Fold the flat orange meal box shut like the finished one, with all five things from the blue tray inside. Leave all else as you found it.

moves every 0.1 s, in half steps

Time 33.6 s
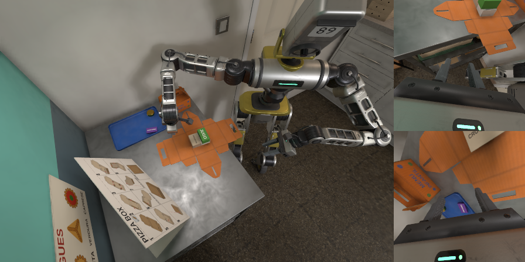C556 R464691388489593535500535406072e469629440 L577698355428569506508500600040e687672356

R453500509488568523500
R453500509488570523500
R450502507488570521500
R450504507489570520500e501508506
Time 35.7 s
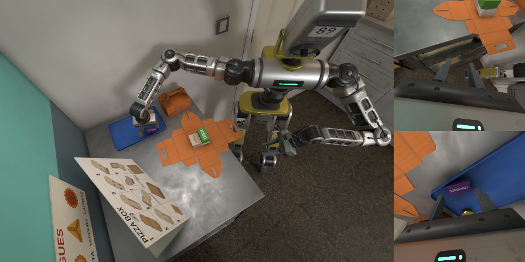C556 R431706397496596526401500483072e469630441 L577698355428569506508500600040e687672356

R500538510
R499526506500500500495
R499514504
hold
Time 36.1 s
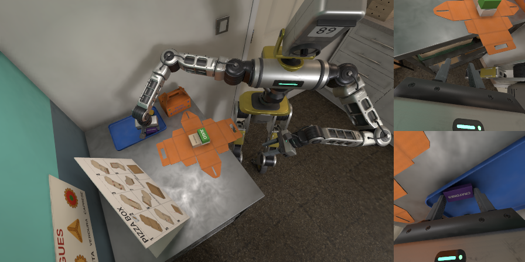C556 R431712398496596526401500483067e469630440 L577698355428569506508500600040e687672356

R500500500500500500495
hold
R500500500500500500495
hold
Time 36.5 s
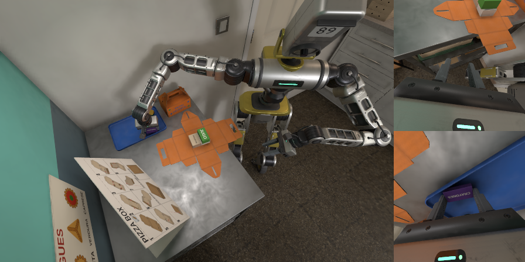C556 R431712398496596526401500483062e469630440 L577698355428569506508500600040e687672356

hold
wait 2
R500468500500500500505
R504432497498504500500e506498523
R521412492496522501500e509498529
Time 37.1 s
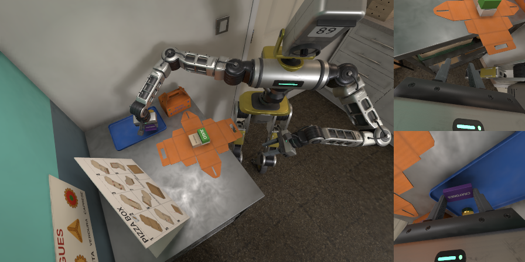C556 R432702398496597525401500487062e469629442 L577698355428569506508500600040e687672356

R544410486494542501500e509500527
R577436476494558501500
R603468465496568501500
R611488463498572498500
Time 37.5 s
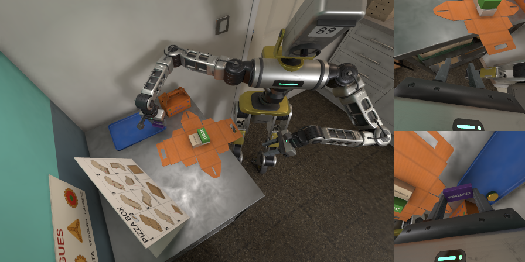C556 R450690392505598521405498531062e471629448 L577698355428569506508500600040e687672356

R607496464497572496500
R607500464497572496500
R609504462499572496500
R615508461503572493500e494510491
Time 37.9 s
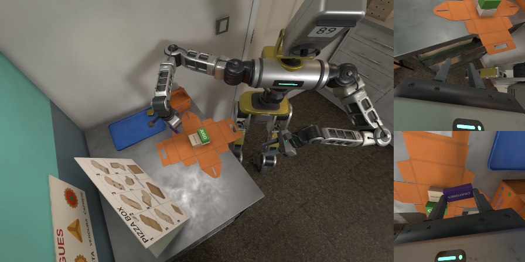C556 R473690384516598514435500576062e471629448 L577698355428569506508500600040e687672356

R617512460504566491500
R598522468503548493500
R571532479503530495500
R540524487501516496500
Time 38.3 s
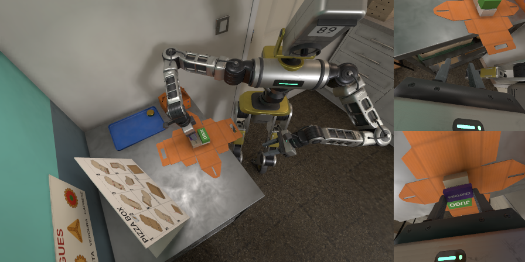C556 R492695378524597510463500593062e470630443 L577698355428569506508500600040e687672356

R517512493500506498500
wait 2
R500500500
hold
R500504500
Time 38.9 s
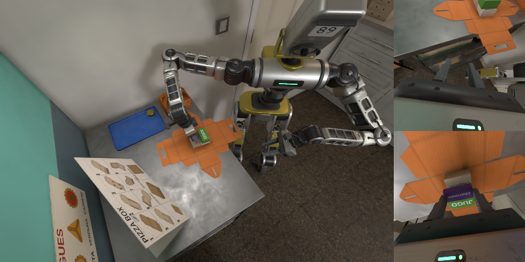C556 R493696377525596509464500593062e469630442 L577698355428569506508500600040e688672356

R502518500
R504534501500498500500
R506538501
R507532503
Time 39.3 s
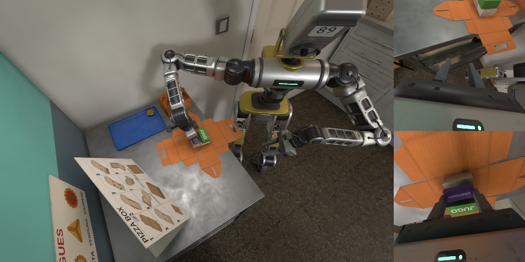C556 R494703377525596510463500593062e469630440 L577698355428569506508500600040e688672356

R504520501
R502508500500500500512
R500502500
hold
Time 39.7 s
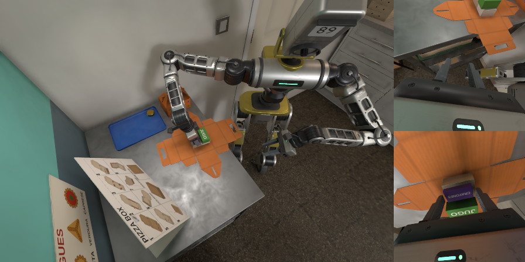C556 R495705377525596510463500593074e469630440 L577698355428569506508500600040e688672356

hold
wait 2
R500462500
R492426503500498500495
R456432526502486500500e512500541
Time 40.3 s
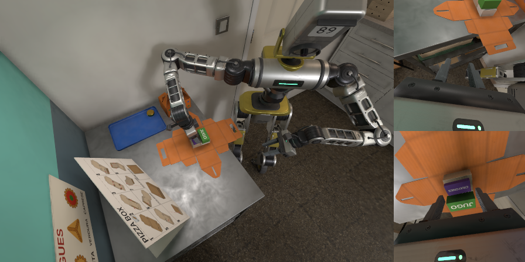C556 R494697378524597510463500593070e469630442 L577698355428569506508500600040e688672356

R414456550504474499495
R388478563504466499500
R380492569506460499495
R379496571506454497500e510496519
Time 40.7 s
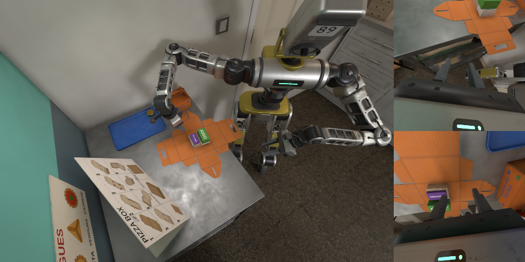C556 R472691390522596518441498581060e473628451 L577698355428569506508500600040e688672356

R377500571508452497497e503500506
R377502571508452497500e497500494
R377502571507454495500
R377506573509458494500
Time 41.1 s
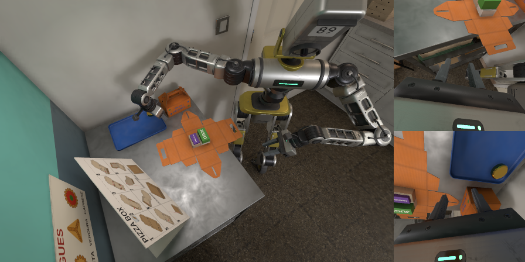C556 R445690406518594529417499556057e473628451 L577697355428569506508500600040e688672356

R383512572509462494500
R408520562506474497500
R436526548504484499500
R463520529502490500500
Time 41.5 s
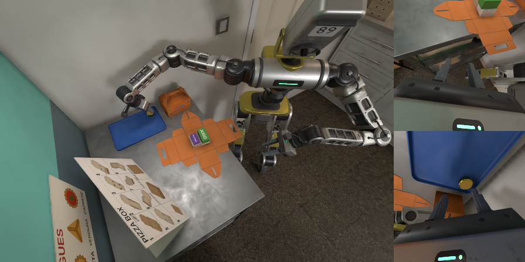C556 R425694420515592536407500538057e471628445 L577698355428569506508500600040e688672356

R482510513
R492504503
hold
hold
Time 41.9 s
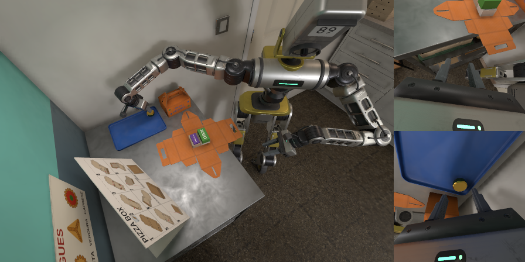C556 R422696422514592537407500536057e470628444 L577698355428569506508500600040e688672356

hold
R502522510
R504546522
R505558526
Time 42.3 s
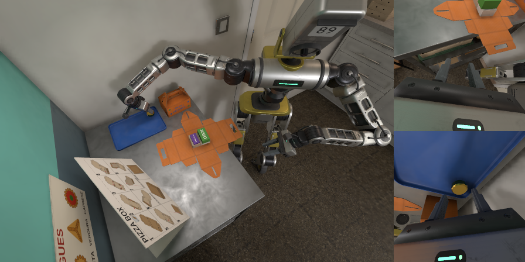C556 R423702425514592537407500536057e470629445 L577698355428569506508500600040e688672356

R506558523e501512504
R506546519
R504532513500500500495
R503516508
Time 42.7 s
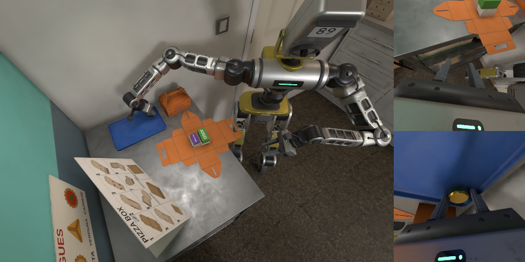C556 R424712428514592537407500536052e470630445 L577698355428569506508500600040e687673356

R500506500500500500495
R500500500
R500500500500500500495
hold
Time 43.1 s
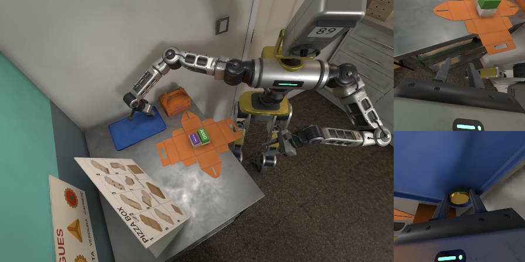C556 R424712429514592537407500536045e470630445 L577698355428569506508500600040e687673356

hold
hold
R500466500500500500495
R504432497
R518412489498510502500
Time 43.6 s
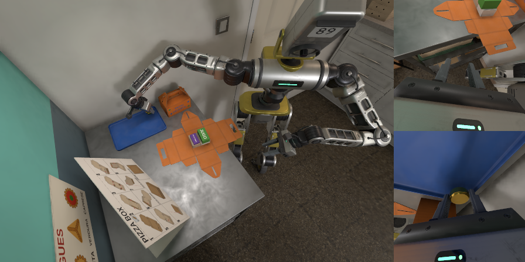C556 R424705428514592537407500536044e471629448 L577698355428569506508500600040e687673356

R538410473498520502500
R566436451498526500500
R591466430498532500500
R605486420498536500500e504506509
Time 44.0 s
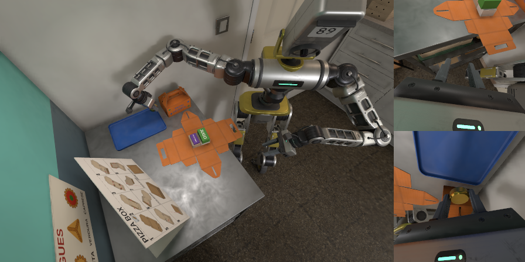C556 R438690418519593532415499553044e474625453 L577698355428569506508500600040e687673356

R609496419498540498500e501510504
R608500421498542498500e497508496
R607502419498542498500e494508489
R609502417499542496500e490508481
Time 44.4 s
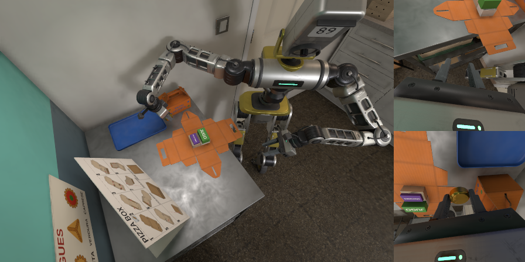C556 R461690400527593524435499576044e474627453 L577698355428569506508500600040e687673356

R609502417501540496500e484512470
R607504419501536496500
R604512422499530496500
R584524440501522496500
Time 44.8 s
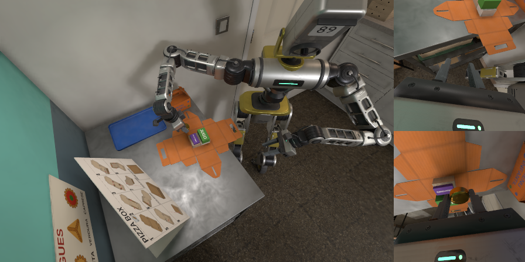C556 R484691383534593517457499590044e470629445 L577698355428569506508500600040e687672356

R559530457501514496500
R532522476
R514512489
hold
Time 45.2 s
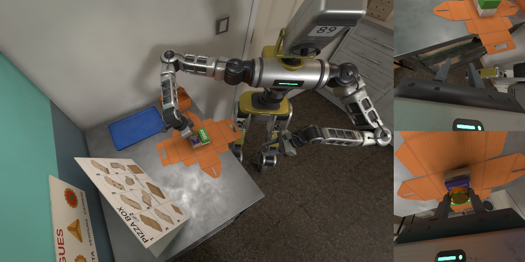C556 R492696377537592515462500593044e468630439 L577698355428569506508500600040e688672356

hold
hold
R504512499500502500500
R508524497
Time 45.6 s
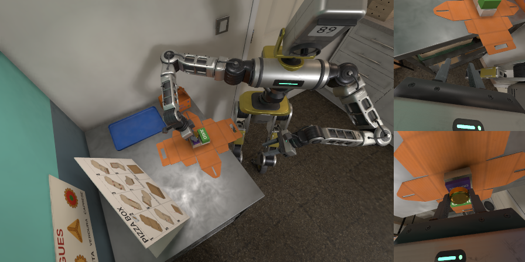C556 R493698376537592515463500593044e468630438 L577698355428569506508500600040e688672356

R508526499
R506522501
R505512503
R502504502500500500513
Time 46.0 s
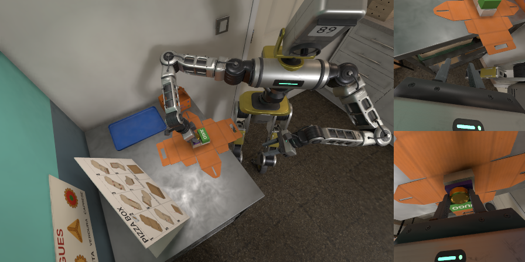C556 R494702376537592515463500593046e468630437 L577698355428569506508500600040e688672356

R500502500
hold
hold
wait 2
R491470498496496501500
